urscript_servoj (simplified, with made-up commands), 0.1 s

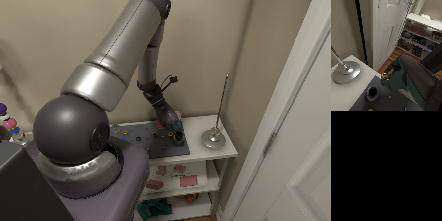R joints 4 68 15 90 122 -66 22, 490 -86 162, 26 -33 -91, -79 -61 -1, 9, tips 15 31 125, 15 65 126, 7 44 67, -10 40 59, -21 40 54. Torso joints 855. Base. Camera -117 -219 765, 74 23 -64, 30 -95 0
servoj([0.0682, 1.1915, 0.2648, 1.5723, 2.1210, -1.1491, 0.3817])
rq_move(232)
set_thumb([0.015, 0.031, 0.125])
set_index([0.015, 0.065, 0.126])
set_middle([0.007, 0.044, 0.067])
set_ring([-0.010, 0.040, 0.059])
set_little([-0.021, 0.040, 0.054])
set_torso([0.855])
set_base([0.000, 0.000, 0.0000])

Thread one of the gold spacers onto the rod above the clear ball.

servoj([0.1260, 1.0021, 0.2623, 1.7037, 2.0318, -1.1262, 0.2314])
rq_move(255)
set_thumb([0.016, 0.039, 0.123])
set_index([0.016, 0.056, 0.124])
set_middle([0.007, 0.045, 0.065])
set_ring([-0.010, 0.041, 0.058])
set_little([-0.021, 0.041, 0.053])
